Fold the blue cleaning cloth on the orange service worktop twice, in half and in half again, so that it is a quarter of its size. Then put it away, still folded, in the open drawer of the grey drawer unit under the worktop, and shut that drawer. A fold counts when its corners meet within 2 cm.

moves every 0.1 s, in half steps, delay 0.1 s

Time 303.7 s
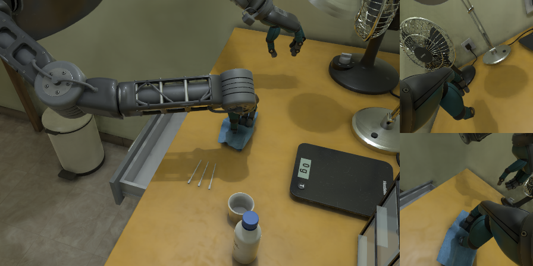C545 R526662417500600500535500594019t515529625i521563625m504563625r487562621e432616394 L559637461514599507401514498037t515480624i521427626m504427626r488427622e507617544

R498506500t500505500i500495500m500495500r500495500
Rt500506500i500495500m500495500r500495500
Rt500506500i500495500m500495500r500495500
Rt500506500i500495500m500495500r500495500
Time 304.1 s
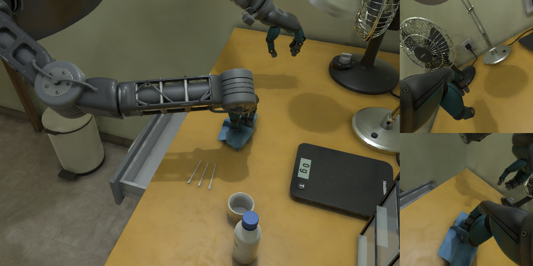C545 R526662417500600499535500594008t515534625i521557625m504557625r487556622e432616394 L559637461514599507401514498037t515480624i521427626m504427626r488427622e507617544

Rt500507499i500494500m500495500r500495500
Rt500508499i500494499m500494500r500495500
Rt500504499i500493498m500494500r500496500
Rt500508498i499495499m501498499r500497500
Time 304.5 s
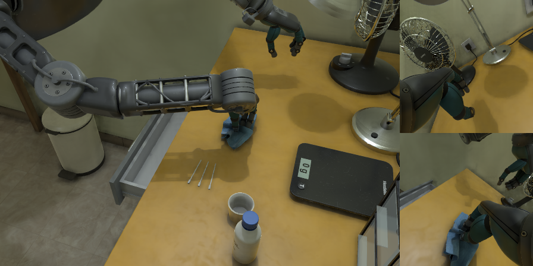C545 R526662417501600500535500594001t515536626i522552626m503551626r487549622e432616394 L559637461514599507401514498037t515480624i521427626m504427626r488427622e507617544

Rt501513496i499493498m501497498
Rt501518494i499491496m501496497
Ri499491497
Rm500496498
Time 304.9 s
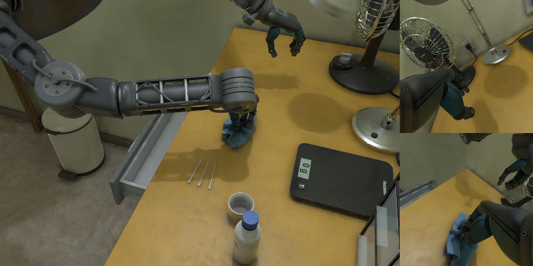C545 R526662417501600499535500594000t515537626i522551626m504551626r487547622e432616394 L559637461514599507401514498037t515480624i521427626m504427626r488427622e507617544

hold
Rt501517495
Rt501511497i499497499m500501499r500505501
R498506500t500496499i500511501m500511500r500513501
Rt500484499i500520500m500524501r499522500
